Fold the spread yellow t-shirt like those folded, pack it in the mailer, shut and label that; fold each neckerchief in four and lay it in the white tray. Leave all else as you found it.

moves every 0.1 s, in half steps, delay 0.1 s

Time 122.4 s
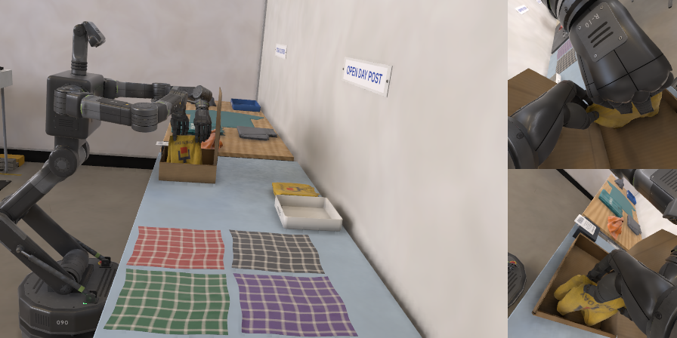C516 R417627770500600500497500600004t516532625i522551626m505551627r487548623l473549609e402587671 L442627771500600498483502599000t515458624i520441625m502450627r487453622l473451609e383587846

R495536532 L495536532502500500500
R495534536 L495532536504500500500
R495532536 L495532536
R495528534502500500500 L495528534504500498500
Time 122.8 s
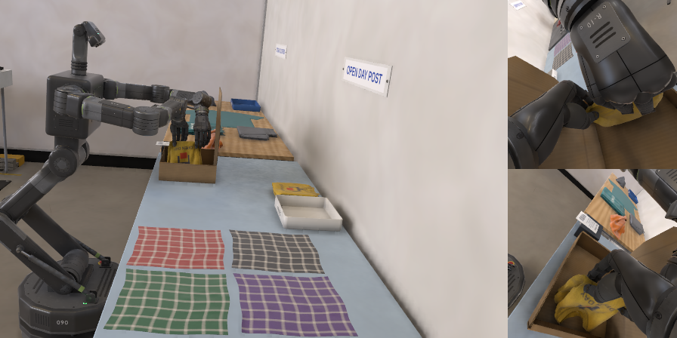C516 R416635776500600500497500600004t516532625i522551626m505551627r487548623l473549609e403592676 L442635776500600500483500599000t515458624i520441625m502450627r487453622l473451609e381590849

R495526536 L495528536
R497524538 L495524536504500500500
R495526540 L495524540
R495524540e503508536 L495524540504500500500e489504515
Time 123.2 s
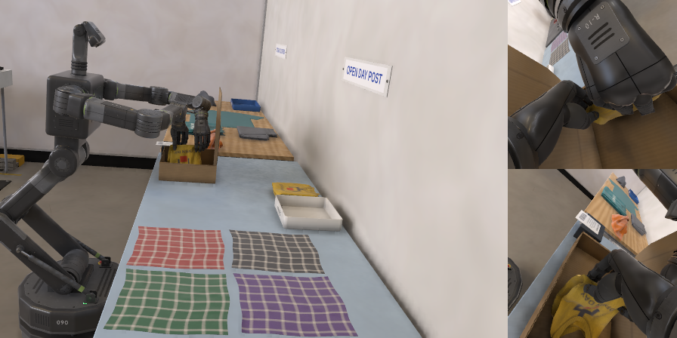C516 R415641783500600500497500600004t516532625i522551626m505551627r487548623l473549609e404595683 L441641783500600502483498599000t515458624i520441625m502450627r487453622l473451609e378593853

R495524538502500500500e503508534 L495524540504500500500e487502517
R495524538 L495522538504500500500
R495528536 L495526536504500500500
R495526534502500498500 L497528534504500500500
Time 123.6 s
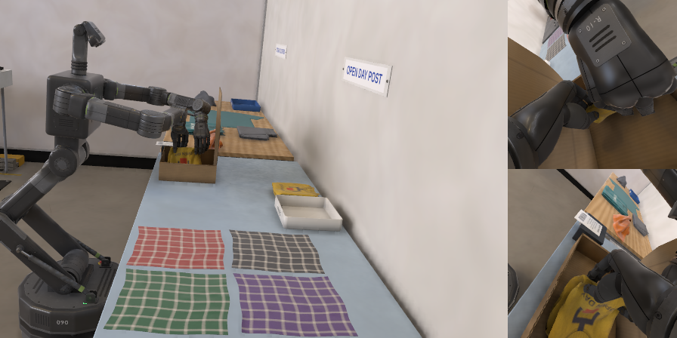C516 R415647791500600501497499600004t516532625i522551626m505551627r487548623l473549609e404597690 L440646792499600504483496598000t515458624i520441625m502450627r487453622l473451609e375594856

R495528532 L497530532
R495530532 L495530532502500500500
R495532532502502500500 L495530532502500500500
R495532532 L495532532504500500500
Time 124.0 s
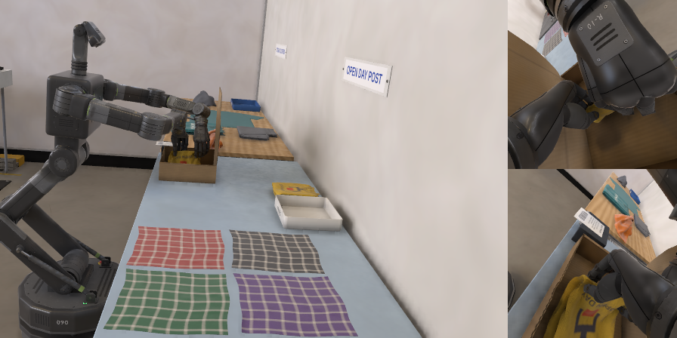C516 R414653798500600501497499600004t516532625i522551626m505551627r487548623l473549609e403601697 L440653799499600506483494598000t515458624i520441625m502450627r487453622l473451609e373597859

R495532530 L495532530
R496534528502500498500 L496534528504500500500
R496534526 L496534528
R496528522 L496526522
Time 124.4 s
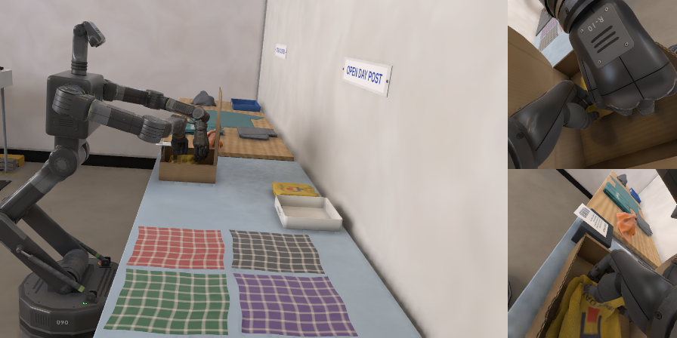C516 R413660805500600502498498600004t516532625i522551626m505551627r487548623l473549609e402605703 L439660805499600508483492598000t515458624i520441625m502450627r487453622l473451609e371600860

R497518516502500500500 L497518516502500500500
R497508508 L497508506
hold
hold
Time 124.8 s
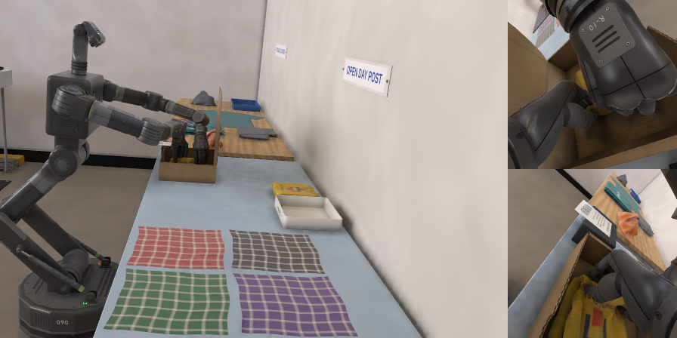C516 R413664809500600503497497600004t516532625i522551626m505551627r487548623l473549609e400608707 L439664809498600509483491598000t515458624i520441625m502450627r487453622l473451609e370602861

hold
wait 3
R500498496 L500496496
hold
hold
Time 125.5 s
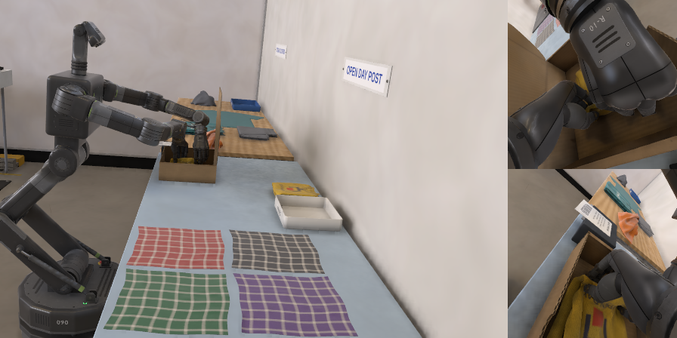C516 R413664808500600503497497600004t516532625i522551626m505551627r487548623l473549609e400608707 L439664809498600509483491598000t515458624i520441625m502450627r487453622l473451609e370602861

L498498498
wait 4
Rt505542479i496475487r501499499l500501500 Lt505464479m503514492r500499500
R498498500t503530487i498486493m500494495r500505500l499505500 Lt503477488i500513494m502506495r500494500l499495501
R498500502t500508497i499507500m499511500r500513500l498513501 L498498498t501500498i501501499m501491500r499487500l499489501
Rt499493500i499511499m500516499r500519499l499519500 L498500498t499515501i501493500m501485498r500485500l499481500
R496502504t500489501i500518500m500514499r501515499l500514500 Lt499518501i500493500m501485498r501485500l501485499
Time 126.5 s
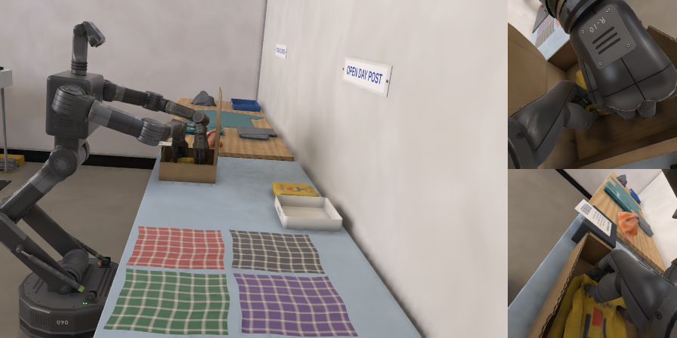C516 R413665809500600503498497600006t515534624i521555626m504555626r487554623l472554610e400608707 L439664809498600509483491598000t516458623i521439625m503447626r487447622l472445610e370602861

Rt500488501i500515499m500510499r501509499 Lt499517501i500493500m501489499l501492499
R498500502t500495500i500507499m500504499l501505499 L498498496t500506500i500497500m500496500l501497500
R500498500t500499500i500500499m500501500r500501500 Lt500500501m500500501l500499500
R498498500i500498500 Lt500498500
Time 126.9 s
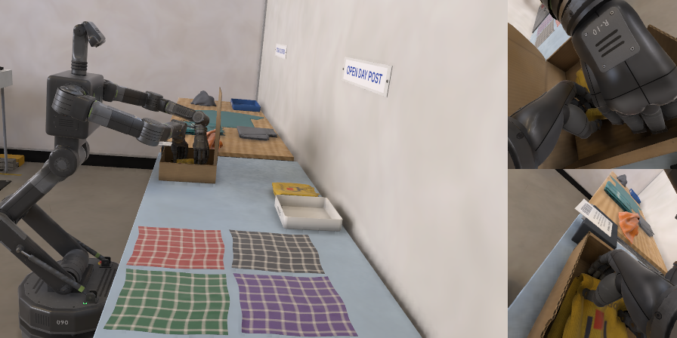C516 R413665809500600503498497600032t515523624i521572625m504570625r488570621l472569609e400609708 L439665809498600509483491598029t515476624i521432625m504431625r488432622l472431609e370602861

Rl500501500 L498498498t500495499i500501500r500504500l500504500
Rt500501500 Lt501490498i500504499m500502499r500505500l500505500
Lt501490498
Lt500494499
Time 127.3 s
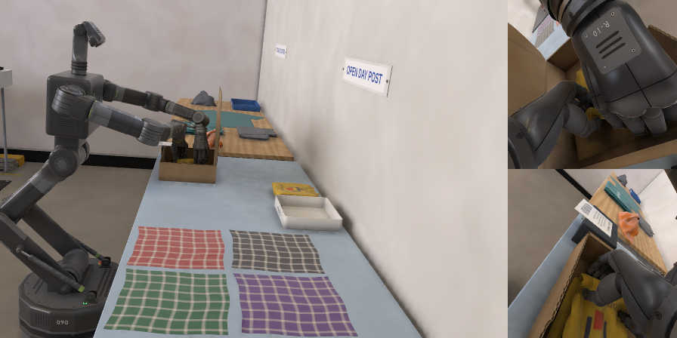C516 R413665810500600503498497600031t515524625i521570625m504569625r488570621l472572609e400609708 L439665808498600509483491598022t515470623i521434625m504433625r488435622l472434609e370602861

Lt500499500r500501500
Lt500502501i500500501l500501500
Lt500503501i500499501r500501500
R498496500 L498496500r500501500l500501500
R498490504502500500500 L498484502r500502500l500501500e500488504
R497480508504500500500 L497470506t500502500e499482506
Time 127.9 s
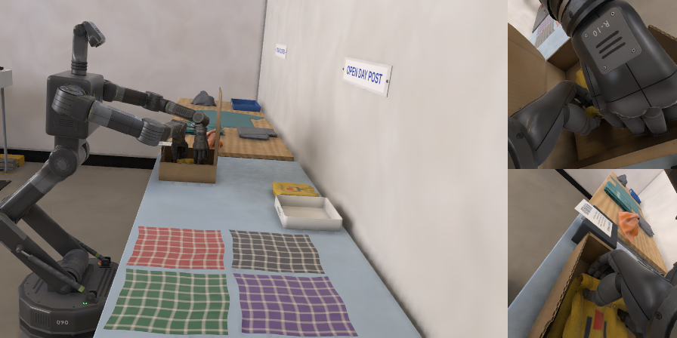C516 R413665810500600503497497600030t515524624i521570625m504569625r488570621l472572609e400609708 L439665809498600509483491598018t516468624i521435625m504434625r488438622l472436609e370602861

R497468508506500501500 L497456510e495478510
R497458506 L497448512498500500500e493482511
R499450494504502498500 L497444516494498499500e489480517
R500446482e512470477 L494444518490496499500t499504501i500497501m500499501r500493500l500493500
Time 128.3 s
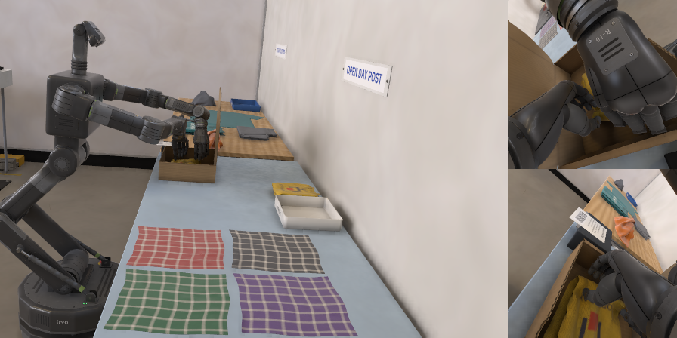C516 R413659812500600506498494600030t515524624i521570625m504569625r488570621l472572609e401607708 L439656811499600508483492598020t515470624i521435625m504434625r488440622l472437609e369598863

R500444472504504500500e513468467 L494446520490496497500
R501446466502504500500 L494446520490496497500i500498500
R501454464502506500500 L492454521492494499500
R503456462502508500500 L492456521492490499500t500501500
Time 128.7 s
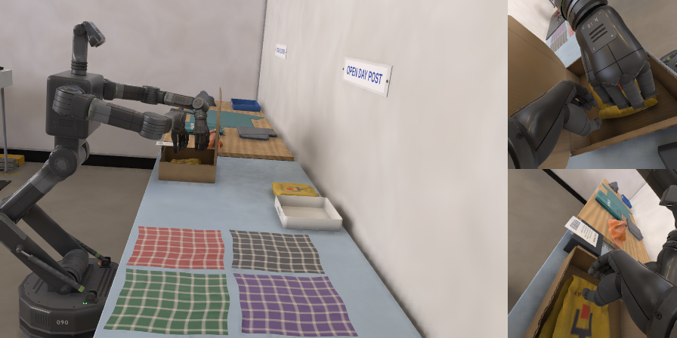C516 R413649806501600508500492600030t515524624i521570625m504569625r488570621l472572609e403601702 L438646815500600501480499598025t515473625i521433626m504433626r488433622l472430609e365595867

R503462460504508500500 L490460519492490497500
R506462458504508500500 L490462521492488497500
R506464454502508500500 L486464521492488497500
R508466453502508500500 L484466523492488499500
